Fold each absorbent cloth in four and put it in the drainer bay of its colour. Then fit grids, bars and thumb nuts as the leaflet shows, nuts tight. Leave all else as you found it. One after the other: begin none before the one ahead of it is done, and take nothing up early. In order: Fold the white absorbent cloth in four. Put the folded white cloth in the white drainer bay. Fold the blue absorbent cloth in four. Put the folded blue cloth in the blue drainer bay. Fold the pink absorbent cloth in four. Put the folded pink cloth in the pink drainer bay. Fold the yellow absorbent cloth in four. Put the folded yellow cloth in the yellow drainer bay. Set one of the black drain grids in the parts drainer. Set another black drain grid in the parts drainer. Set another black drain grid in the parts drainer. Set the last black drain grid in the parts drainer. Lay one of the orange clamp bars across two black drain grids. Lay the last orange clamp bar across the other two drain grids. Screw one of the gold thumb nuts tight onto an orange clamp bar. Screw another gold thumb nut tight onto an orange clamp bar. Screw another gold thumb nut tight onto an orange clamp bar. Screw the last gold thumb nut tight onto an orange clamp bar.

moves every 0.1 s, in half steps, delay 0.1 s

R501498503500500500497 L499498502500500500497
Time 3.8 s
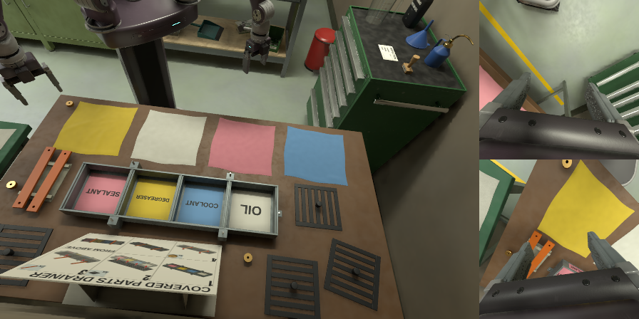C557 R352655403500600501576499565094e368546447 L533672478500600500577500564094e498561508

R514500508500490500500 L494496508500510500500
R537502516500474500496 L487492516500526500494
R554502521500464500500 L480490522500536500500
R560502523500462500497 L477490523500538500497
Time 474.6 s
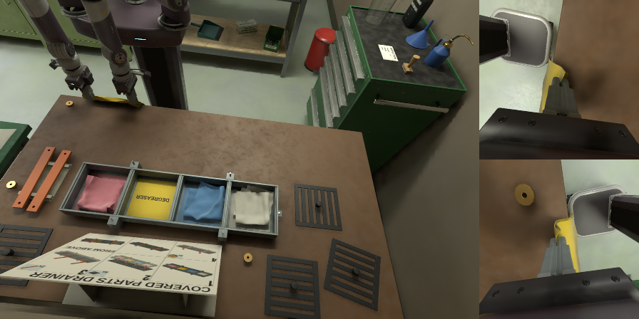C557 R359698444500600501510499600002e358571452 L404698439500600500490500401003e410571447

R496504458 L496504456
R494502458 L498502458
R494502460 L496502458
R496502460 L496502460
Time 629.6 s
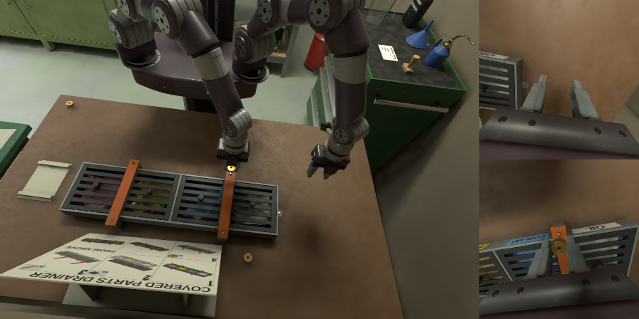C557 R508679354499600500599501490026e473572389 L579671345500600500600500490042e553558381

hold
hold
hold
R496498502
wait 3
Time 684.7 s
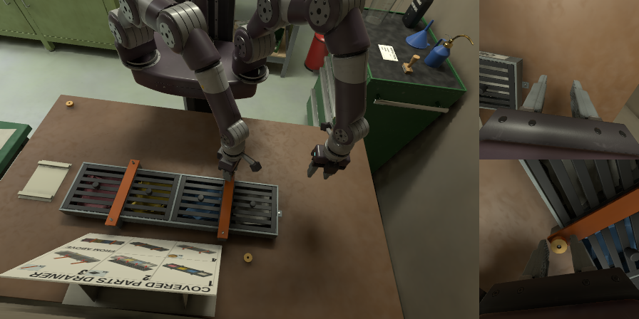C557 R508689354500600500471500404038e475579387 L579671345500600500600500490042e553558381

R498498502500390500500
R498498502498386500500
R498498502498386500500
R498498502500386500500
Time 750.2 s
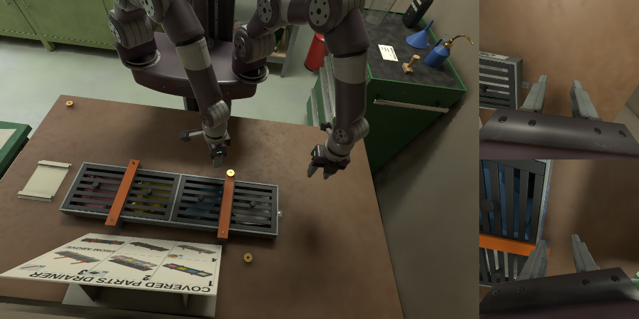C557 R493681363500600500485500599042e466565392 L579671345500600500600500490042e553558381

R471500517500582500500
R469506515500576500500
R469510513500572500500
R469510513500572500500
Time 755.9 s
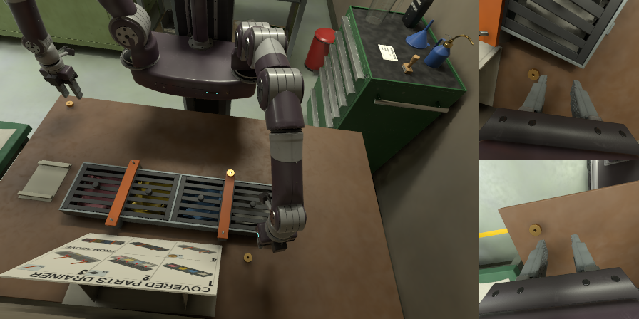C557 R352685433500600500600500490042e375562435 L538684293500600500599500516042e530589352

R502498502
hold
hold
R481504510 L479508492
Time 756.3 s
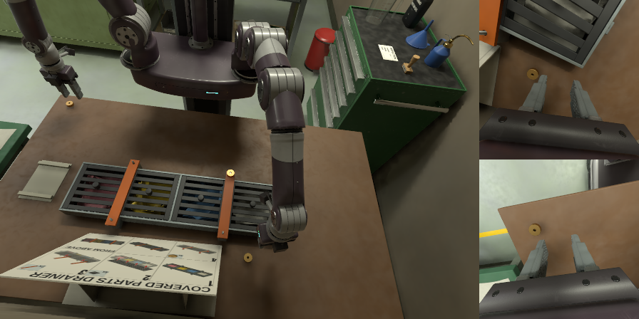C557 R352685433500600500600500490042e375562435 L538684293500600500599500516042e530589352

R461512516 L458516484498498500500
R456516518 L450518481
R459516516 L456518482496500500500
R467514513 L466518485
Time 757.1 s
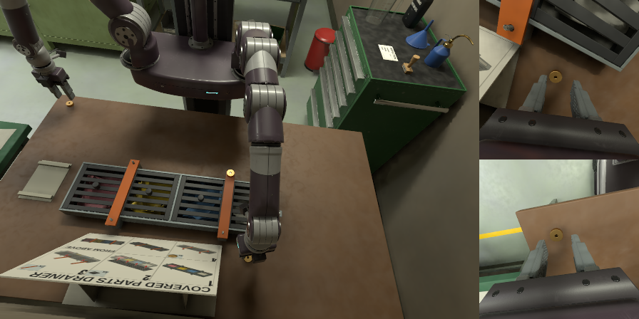C557 R339692437500600500600499490042e367570438 L525692287501600497599500517042e523599349

R496518504 L498518496
R498518504 L498518496
R500516502 L498518498
R500510502 L500510500
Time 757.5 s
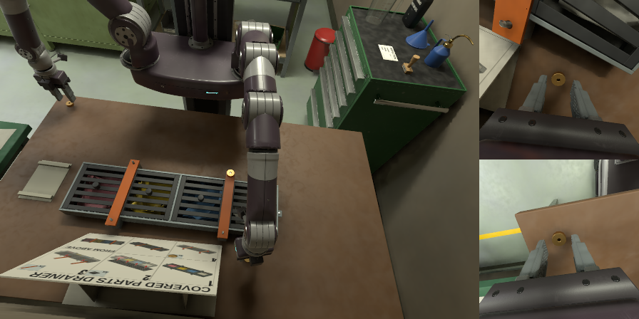C557 R339696438500600500600500490042e365574438 L524696286501600497599500517042e522604348

hold
hold
hold
hold
R502502500500500500503 L502506500
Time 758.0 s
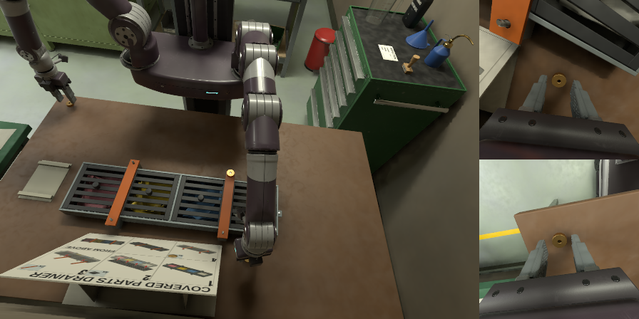C557 R338697438500600500600500490042e365574438 L524697286501600497599500516042e522605348

R502508498 L504512500500500500503
R502510498500500500495 L504514498
R502510500500500502494 L504514498500500500495
R502512502 L502512500
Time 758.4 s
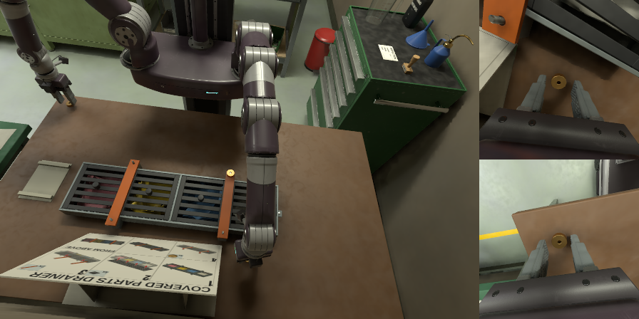C557 R338699437500600500600500490039e364576438 L524700285501600497599500516040e522609348

R502512502500500500500 L502512502
R502512502 L502512502
R502510502 L502512502
R502506502 L502508500
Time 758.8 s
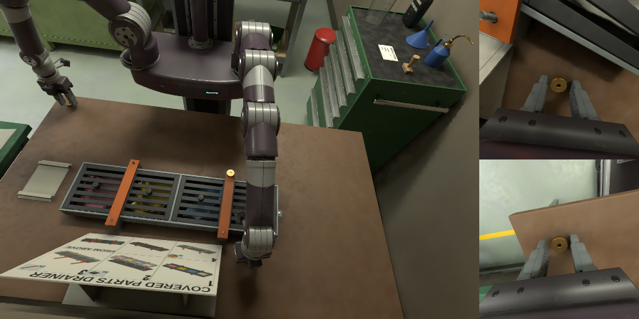C557 R338702437500600500600500490039e363579438 L524702286501600497599500516040e522611348

R502502502
hold
R502498502500500500503 L502498502500500500497
L500498502500500500507
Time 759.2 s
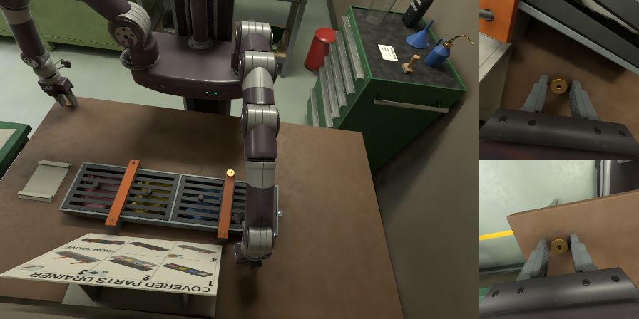C557 R338702437500600500600500490039e363579438 L524703285501600497599500517040e522612348

hold
R502498500500500500495 L502498502
R502498502500500500476 L502498502500500500490
R502498502
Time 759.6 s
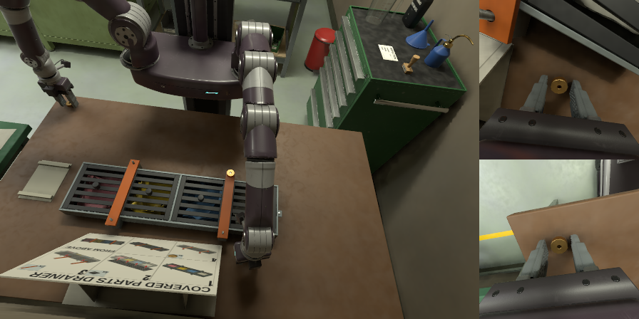C557 R338702437500600500600500490027e363579437 L524703285501600497599500517036e522612348

L502498502500500500483
hold
R502498502498500500490 L502498502498500500490
L502498502498500500490
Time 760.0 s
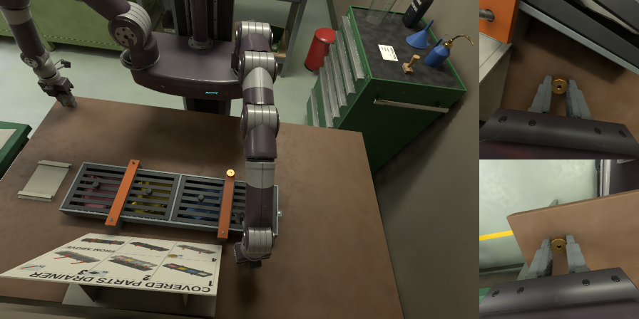C557 R338702437500600500600500490027e363579438 L524703285501600497599499517027e522612348

L502498504500500500490
L502498504
hold
hold
R502482502 L502488502
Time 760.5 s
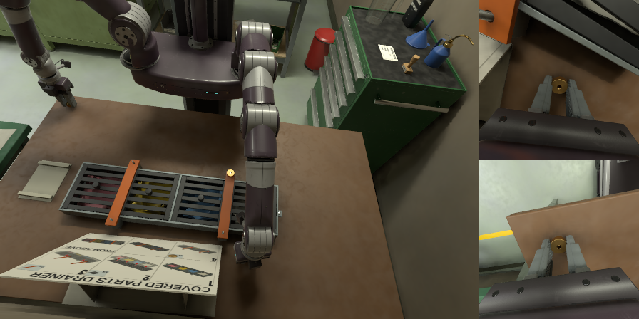C557 R338702437500600500600500490027e363579438 L524703285501600497599499517027e522612348

R502468502 L502478502
R502462502 L502472504
R502462500 L503474506
R503460494500496500500 L500474504
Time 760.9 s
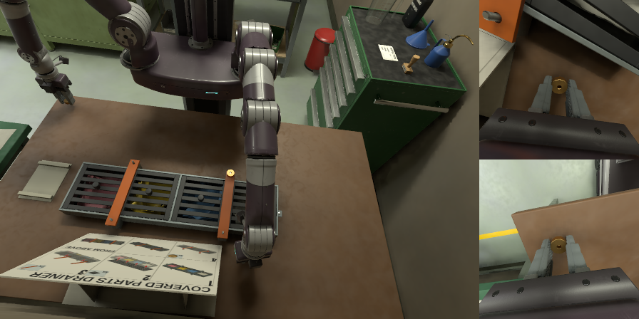C557 R339697437500600500600500490027e365573438 L524699286501600497599499517027e522607348

R506456483500492500500 L500474504
R511454469500490500500 L501476506502498502500
R514454456500490500500 L503474508502496502500
R519456446500490500500 L501474510502494500500
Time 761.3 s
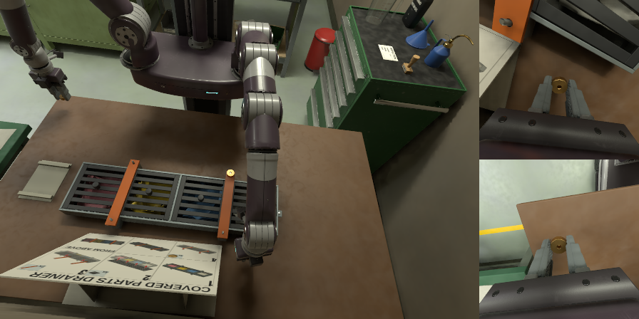C557 R340688432500600500600500496027e370566433 L524694286501600498598500517027e522602349

R520460440500492500500 L499472510500494500500
R522466436498490500500 L497470512500494500500
R524474435498490498500 L497470514502496502500
R526482437498488498500 L496474517502494502500
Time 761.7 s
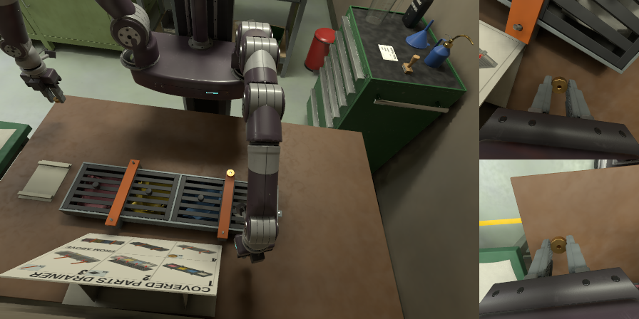C557 R344680420499600500600501503027e376560425 L523689288501600498598500522027e522595350

R528486435498488498500 L496476517502494500500
R531490431498488500500 L495476515502494500500
R535490426498486500500 L495478515
R539492424498486500500 L497484514502496502500
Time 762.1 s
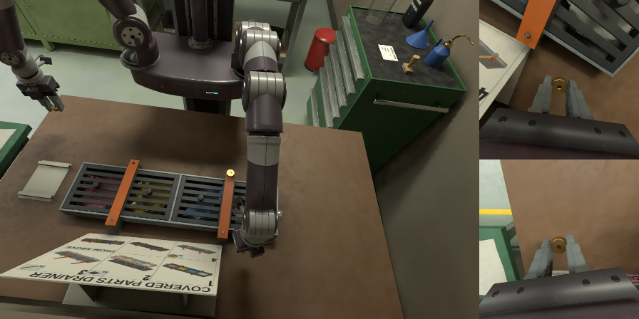C557 R350678406500600500599500512027e381558417 L522684291501600499597500526027e521589351

R543492422498486498500 L499486514502494502500
R544492419498486498500 L499488510500492500500
R546492415498486500500 L497492510500490500500
R546494415498486500500 L497494512502490500500
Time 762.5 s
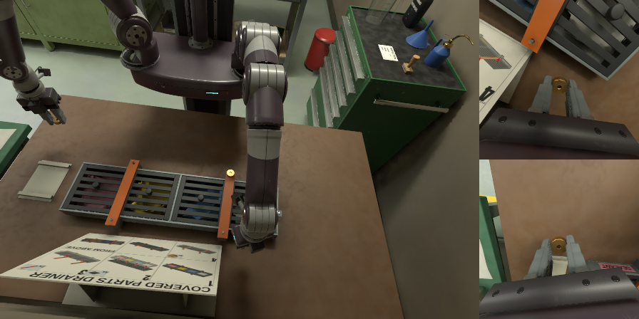C557 R358676389500600500598500521027e387557407 L521681293500600500595500530027e521586353

R548494417498486498500 L499494512502490500500
R549494421498486498500 L499494510500490500500
R547496423498486498500 L499494510500490500500
R545498425498486498500 L499492510500490500500
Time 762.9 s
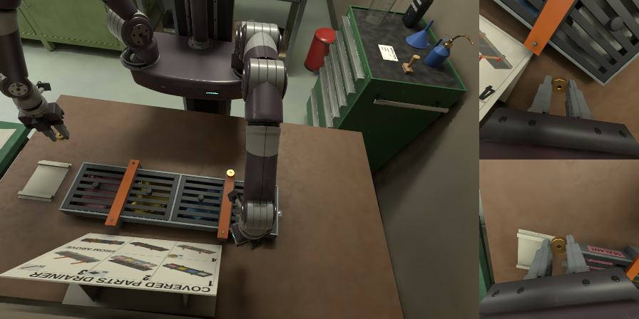C557 R368676372500600501595500531027e393558398 L521681295500600500593500537027e520584353

R543496428498486500500 L497494510500490500500
R542498432500488500500 L497494510500490500500
R540498434498488498500 L499494510500490500500
R540500438498488498500 L499496510500490502500
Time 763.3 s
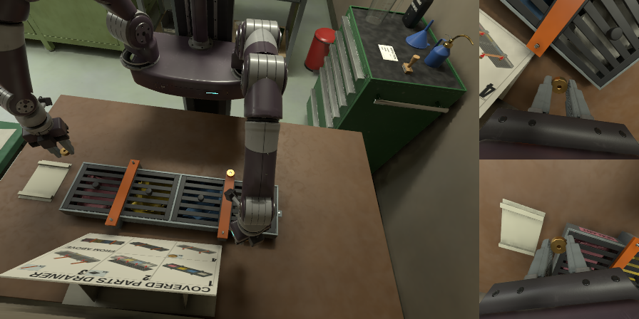C557 R377675357499600501592500540027e399560390 L520680296501600500590499544027e520582354

R538500440498488500500 L499496510500490502500
R538500438498488500500 L499494510500490500500
R538500440498488498500 L499494510500490500500
R539502442500488498500 L497496510500490500500
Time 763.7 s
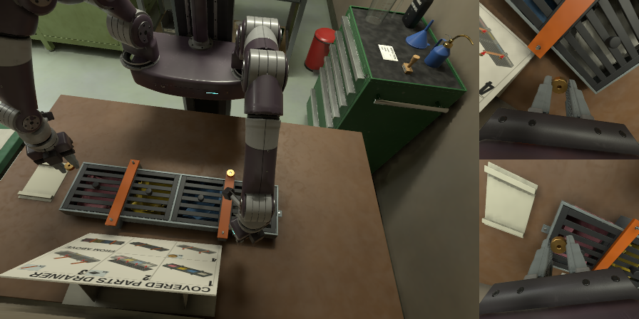C557 R385676344500600500588500548027e403563383 L520679298500600500586500550027e520580355

R539502444500488500500 L497496508500490500500
R537504444498490500500 L499496508500492500500
R537502446498490500500 L499496510500492500500
R537504448498488500500 L499496510500490500500
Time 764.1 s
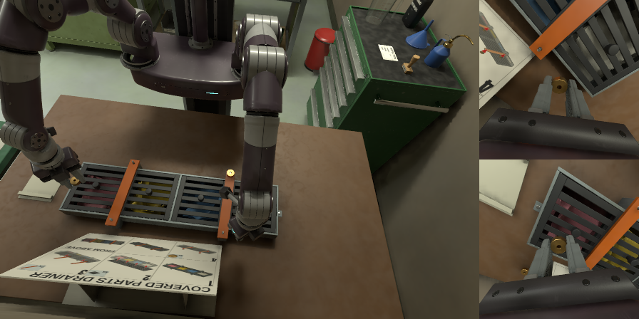C557 R393677332500600501584500555027e408568377 L519679299500600500583500556027e520579356

R537504450498488500500 L499496510500490500500
R536506452498488498500 L499498508500490500500
R534504455498488498500 L499498508500490500500
R521502472
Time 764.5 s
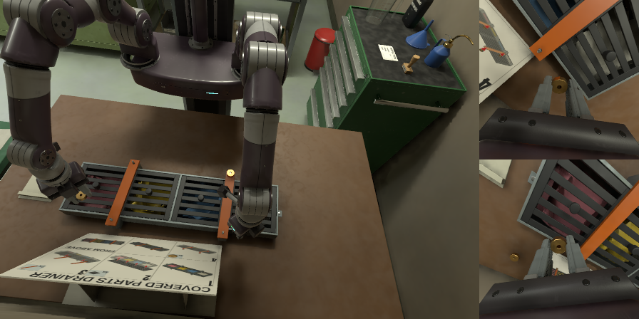C557 R400678322500600500578500562027e412573371 L519679301500600500579500562027e519578357

R509500491500498500500
hold
hold
hold
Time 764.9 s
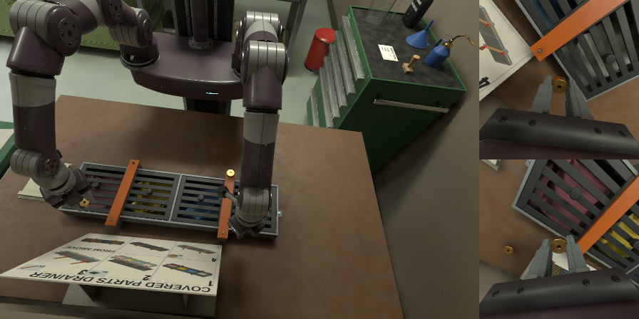C557 R402679319500600500577500564027e413574370 L519679301500600500577500563027e519577357

hold
R516498494 L486498503
R531498487 L472498505
R536498482 L466498503
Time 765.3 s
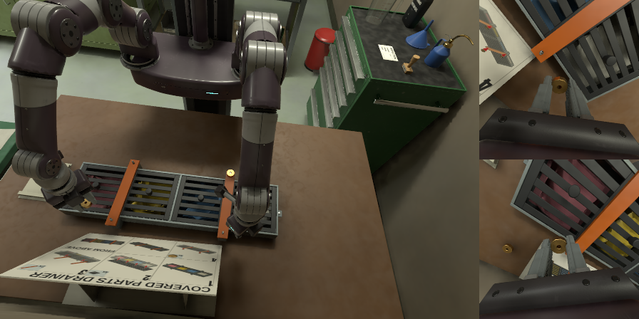C557 R405678318500600500577500563027e415574369 L516679301500600500577500563027e518577357

R537498484 L466498503
R538498482 L464498503
R538498482 L464498505
R537498484 L464498505
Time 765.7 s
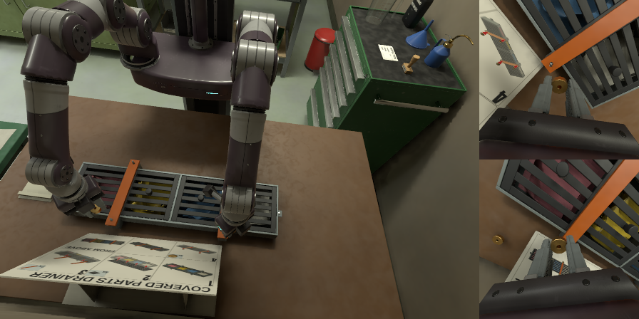C557 R413679314500600501577500563027e419576367 L508679301501600500577500563027e514578357

R535498485 L468498505
R523498492 L480498504
hold
hold
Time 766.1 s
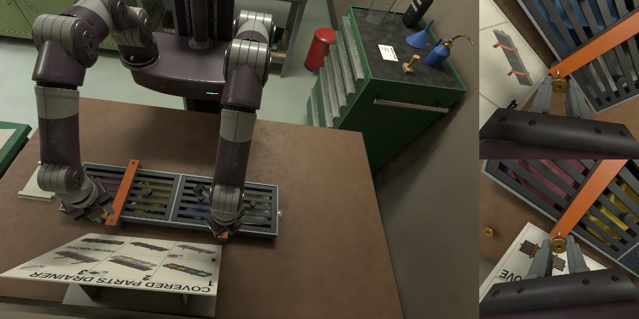C557 R418679311500600500577500564027e422578366 L504679302500600500577500563027e511578357

hold
L500498502
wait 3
R500506502 L500506502
R500514502 L500514502
R500518502 L500518502
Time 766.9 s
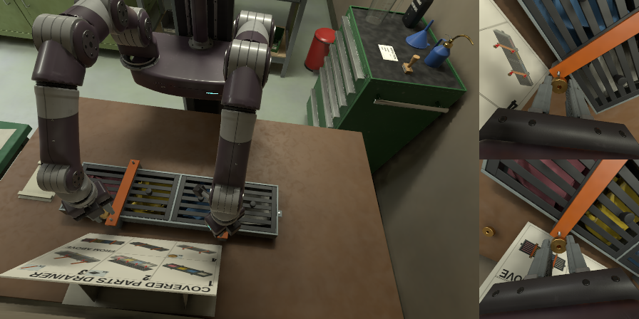C557 R418680311500600500577500564027e422579366 L504680302500600500577500563027e511579357

R500516502 L500518502
R500516504 L498518502
R500516504 L498516502
R500510502 L500510502
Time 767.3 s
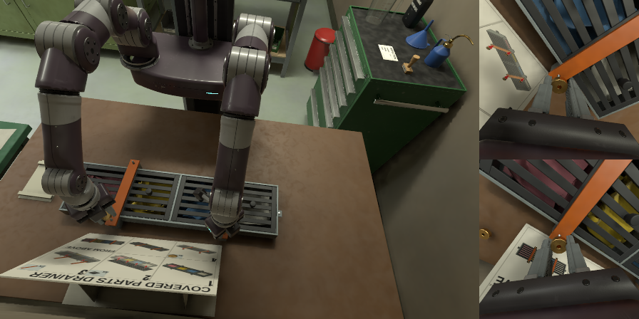C557 R418684311500600500577500564027e422581365 L504684301500600500577500563027e511582356

R500506502 L500506502
R500504502 L500504502
L500504502
R500502502 L500504504
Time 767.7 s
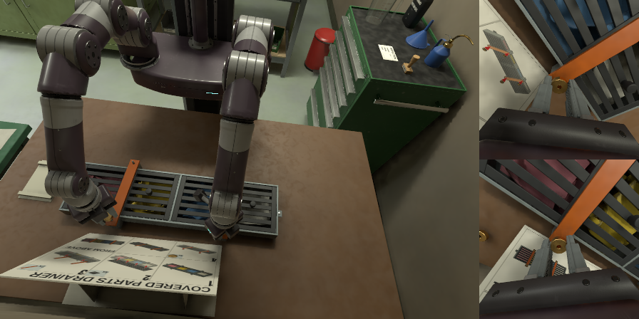C557 R418686311500600500577500564027e422582365 L504686301500600500577500563027e511583355

R500502502 L500502502
R500504502 L500502502
R500502502 L500502502
hold
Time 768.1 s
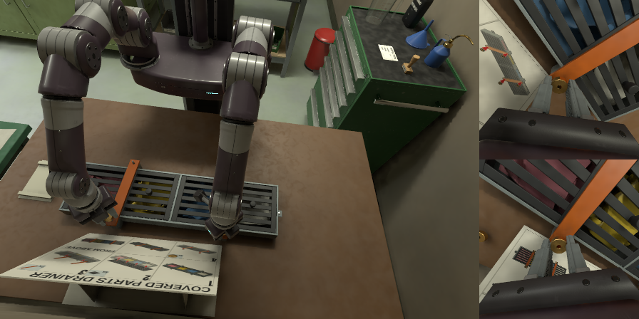C557 R418686311500600500577500564027e422583364 L504687301500600500578500563027e511584355

L500500502
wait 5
L498498502
hold
hold
hold
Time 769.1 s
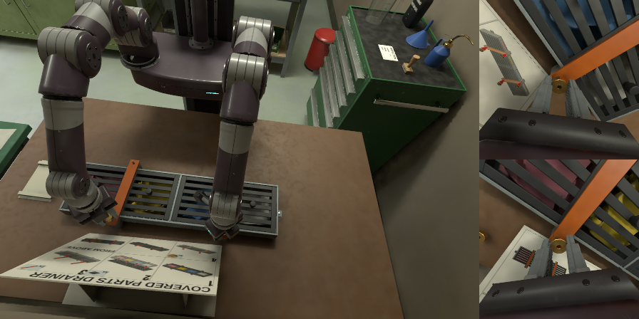C557 R418686311500600500577500564027e422583364 L504687301500600500577500563027e511584355

R500498504 L500500504
hold
R502498502 L500500504
L498500502
hold
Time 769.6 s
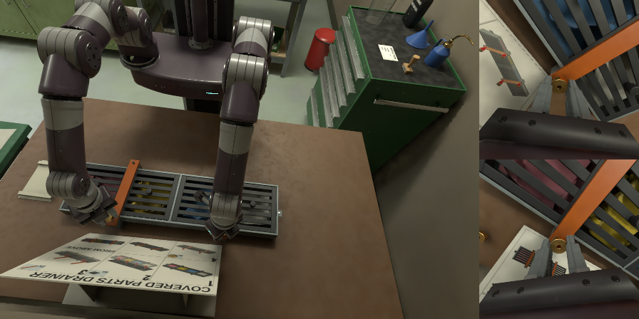C557 R418686311500600500577500564027e422583364 L504688301500600500577500563027e511584355

L500500504
R500500504 L500500504
hold
L500500502
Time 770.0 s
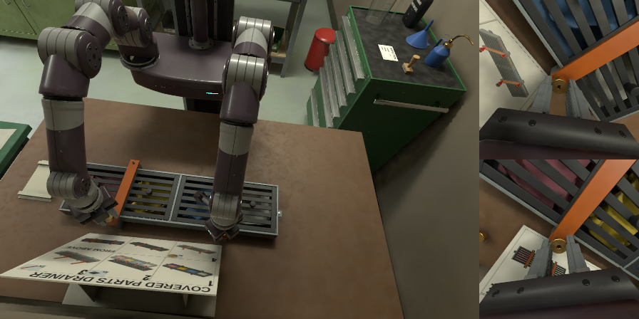C557 R418686311500600500577500564027e422583364 L504688301500600500577500563027e511585355

R500500504
L500500502
R500502502
L498502502
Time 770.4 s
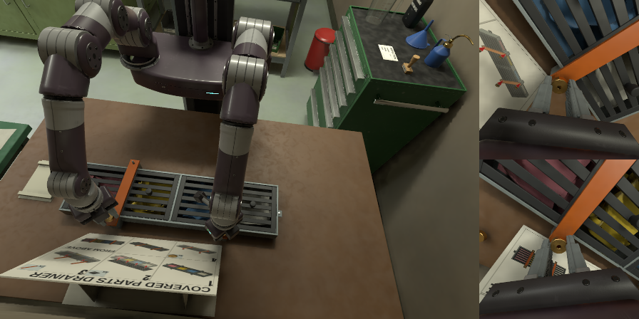C557 R418687311500600500577500564027e422583364 L504689301500600500577500563027e511585355

hold
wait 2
R500500504
R500502504
hold
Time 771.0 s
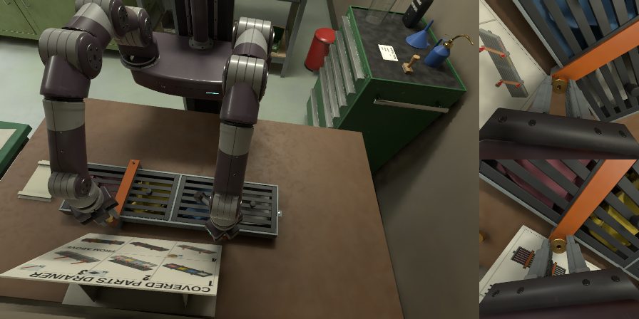C557 R418687311500600500577500564027e422583364 L504689301500600500578500563027e511585355

R498502502
R498504502
R500504502
R500502504
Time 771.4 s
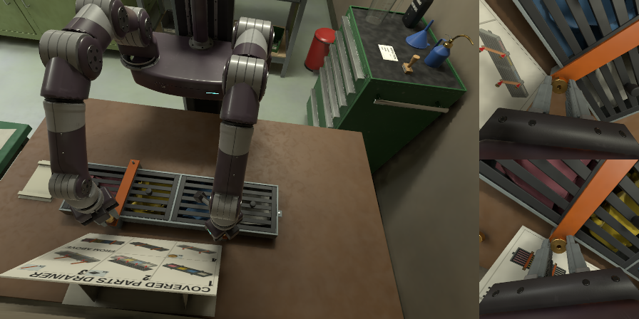C557 R418688311500600500577500564027e422584364 L504689301500600500578500563027e511585355

R500502504
hold
hold
R500498504
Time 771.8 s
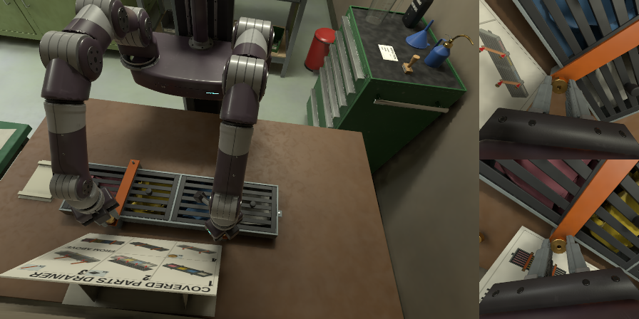C557 R418689311500600500577500564026e422584364 L504689301501600500578499563027e511585355

hold
R500498504500506500500 L500502502500506500500
R500498504500536500500 L500502502500536500500
R500498504500570500500 L500502502500570500500
R500498504500588500500 L500502502500588500500
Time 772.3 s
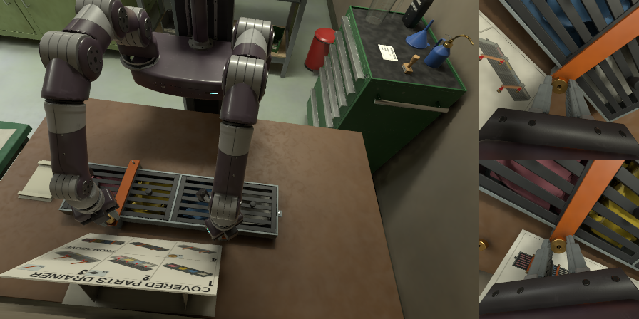C557 R418689311500600500590500543026e422584364 L504689301501600500591499542026e511585355

R500498504500592500500 L500502502500594502500
R500498504500590498500 L500502504500592502500
R500498504500592498500 L500502504498592500500
R500498504500592500500 L500502504498592500500
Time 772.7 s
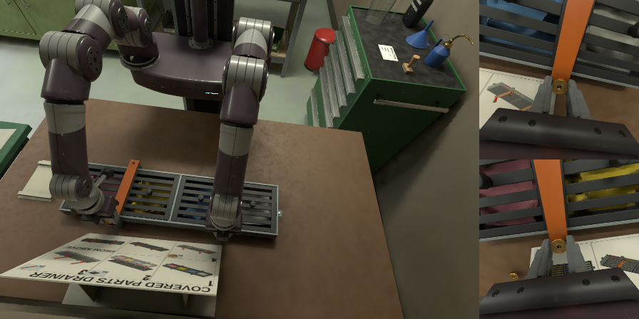C557 R418689311500600500598500479026e422584364 L504689301500600500597500478026e511585355

R500498504500592500500 L500502504500594500500
R500498504500592500500 L502502504500592500500
R500498504500592500500 L502502504500592500500
R502498504498592500500 L502502502500594500500
